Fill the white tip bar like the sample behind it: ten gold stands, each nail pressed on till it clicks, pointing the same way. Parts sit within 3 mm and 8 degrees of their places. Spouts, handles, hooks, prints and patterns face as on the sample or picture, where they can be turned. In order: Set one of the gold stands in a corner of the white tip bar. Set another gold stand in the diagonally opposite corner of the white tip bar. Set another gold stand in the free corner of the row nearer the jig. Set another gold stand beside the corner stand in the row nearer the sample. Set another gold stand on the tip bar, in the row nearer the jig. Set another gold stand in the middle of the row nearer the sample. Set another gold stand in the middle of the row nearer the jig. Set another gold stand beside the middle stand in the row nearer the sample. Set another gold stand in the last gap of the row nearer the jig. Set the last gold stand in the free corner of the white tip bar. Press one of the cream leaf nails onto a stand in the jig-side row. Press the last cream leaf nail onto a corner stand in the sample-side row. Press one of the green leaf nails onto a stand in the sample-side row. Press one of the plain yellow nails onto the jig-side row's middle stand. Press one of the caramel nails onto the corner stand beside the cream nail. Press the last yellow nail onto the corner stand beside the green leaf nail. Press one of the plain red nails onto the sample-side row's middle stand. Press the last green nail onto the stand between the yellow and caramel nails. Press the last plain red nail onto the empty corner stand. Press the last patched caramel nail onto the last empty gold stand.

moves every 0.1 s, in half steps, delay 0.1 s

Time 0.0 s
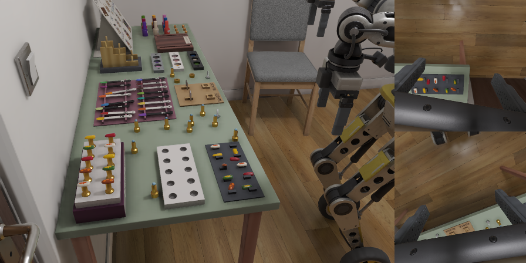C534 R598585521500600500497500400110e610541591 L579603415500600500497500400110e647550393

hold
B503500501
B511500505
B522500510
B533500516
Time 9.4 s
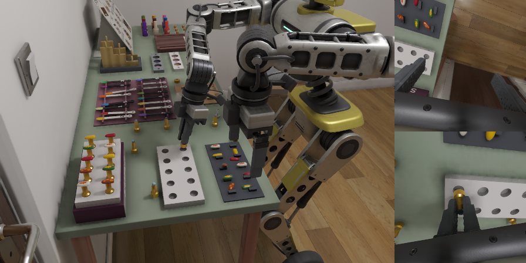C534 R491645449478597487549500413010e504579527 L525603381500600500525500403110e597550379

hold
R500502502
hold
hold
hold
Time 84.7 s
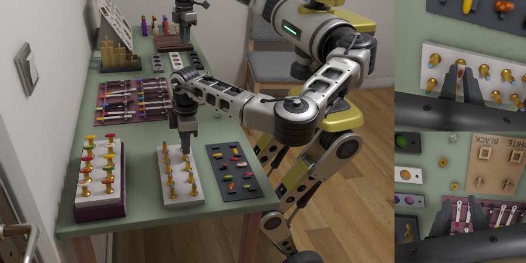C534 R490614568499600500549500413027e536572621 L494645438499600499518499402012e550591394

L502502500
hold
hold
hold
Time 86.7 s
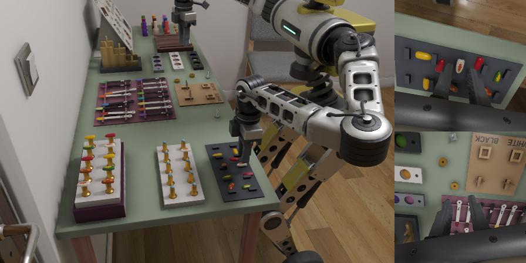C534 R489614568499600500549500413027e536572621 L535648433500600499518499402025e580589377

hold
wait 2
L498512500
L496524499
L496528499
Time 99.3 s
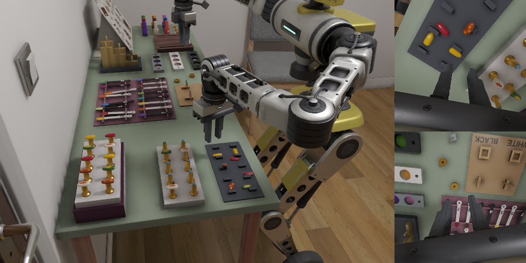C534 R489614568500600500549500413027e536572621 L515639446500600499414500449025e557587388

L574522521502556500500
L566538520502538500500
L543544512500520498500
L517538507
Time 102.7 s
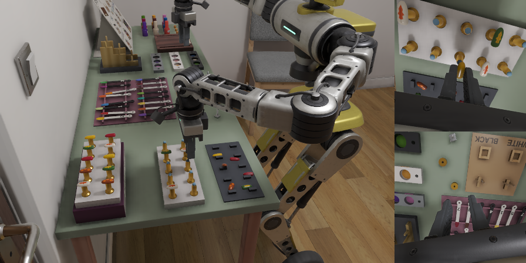C534 R489614568500600500549500413027e536572621 L496641426501600500483500598012e556584388

hold
hold
L502508500
L502516502
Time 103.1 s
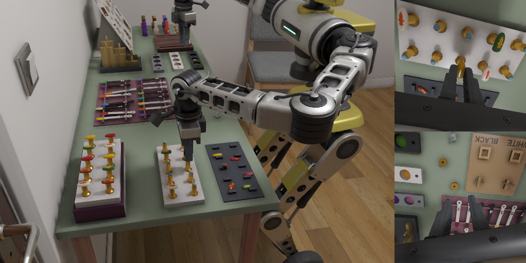C534 R489614568500600500549500413027e536572621 L496642426500600500483500598012e557584388

L502520500
L500520500
L502522500
L502528500
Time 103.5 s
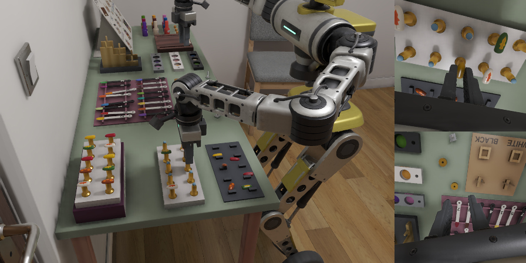C534 R490614568500600500549500413027e536572621 L496644426500600500483500598012e557585388

L502536500
L502542498
hold
hold
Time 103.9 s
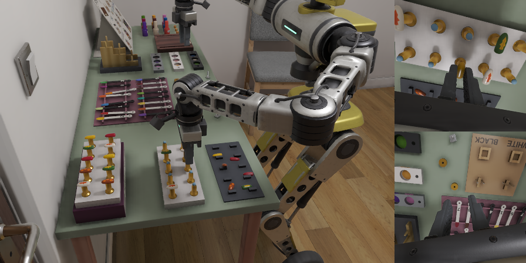C534 R490614568500600500549500413027e536572621 L496644426499600499482500598012e557586388

hold
L502522500
L502504500500500498513
L502500500
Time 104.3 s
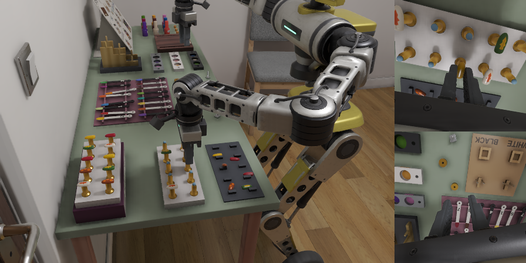C534 R490615568500600500549500413027e536572621 L496644426500600499483501598012e557586388

hold
hold
L500496498500496500500
L509484495500484500500e507484493
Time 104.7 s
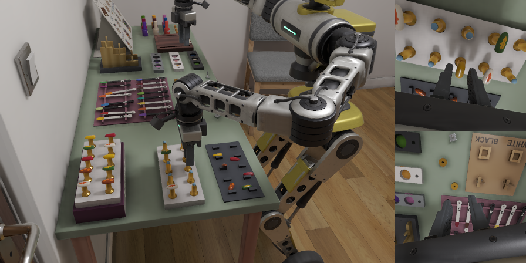C534 R489614568500600500549500413027e536572621 L496644426500600499481501598025e557586388

L520472491500470500500
L539476481500452500497
L556488474500438500500
L563498471500432500500
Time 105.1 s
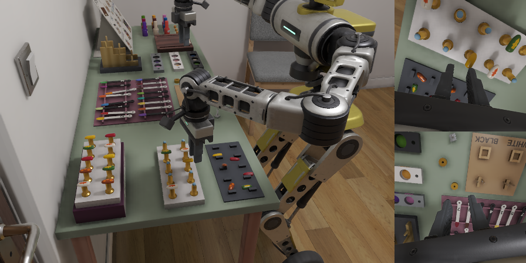C534 R489614568500600500549500413027e536572621 L504640423500600499450500587022e564583383

L561500470500432498500
L563500471500430498500
L565504471500432500500
L561522472500448500500
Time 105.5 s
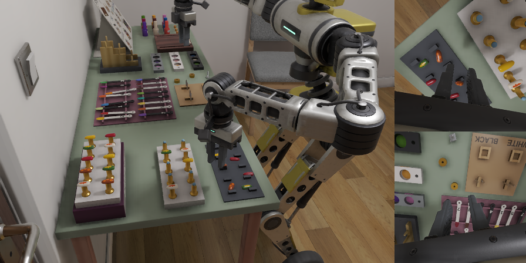C534 R489614568500600500549500413027e536572621 L516640417500600499417500556022e574583378

L552540475500466500500
L531546484500482498500
L511538495
L500522500500500500500
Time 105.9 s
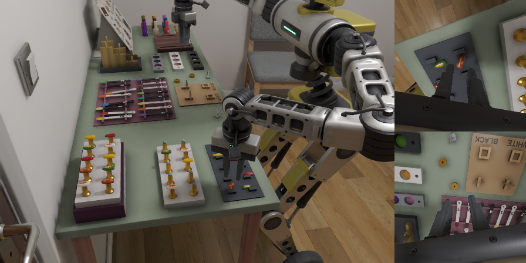C534 R489614568500600500549500413027e536572621 L525647413500600500407500536022e586584375

hold
hold
hold
L498514500500500500505
L498526500
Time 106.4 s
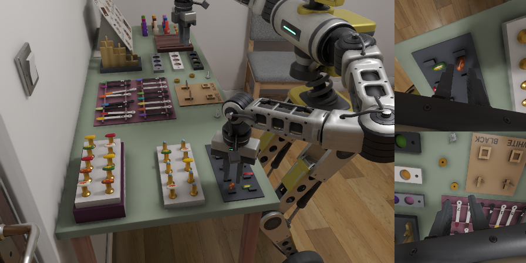C534 R489614568500600500549500413027e536572621 L525649413500600500407500536022e586585375

L500530500
L500526500e498500500
L498516500
L498506500500500500473
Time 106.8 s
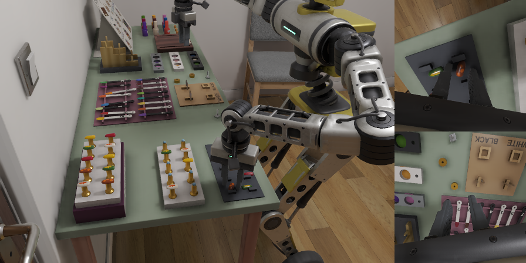C534 R489614568500600500549500413027e536572621 L525655413500600500407500536027e585586376

hold
hold
hold
L500498500500504500500
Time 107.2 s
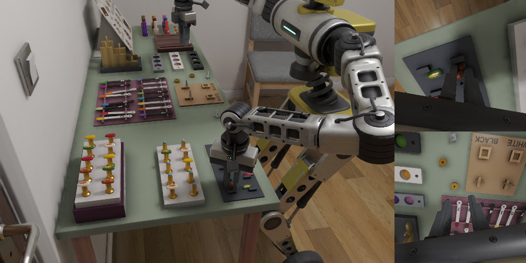C534 R489614568500600500549500413027e536572621 L525655413500600500407500536012e585586376

L498476500500518500500
L494450497500536500500
L483434493500556500500
L469430488500570500500
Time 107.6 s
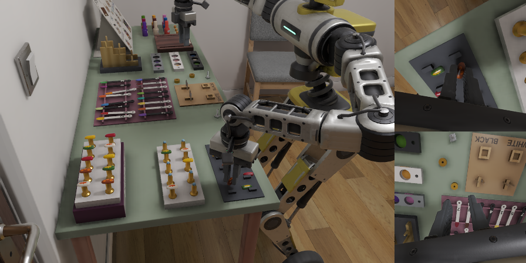C534 R489614568500600500549500413027e536572621 L523646412500600500419500559012e585584375

L452446481500576500500
L437466477500578500500
L423486473500576500500
L421502471500568500500
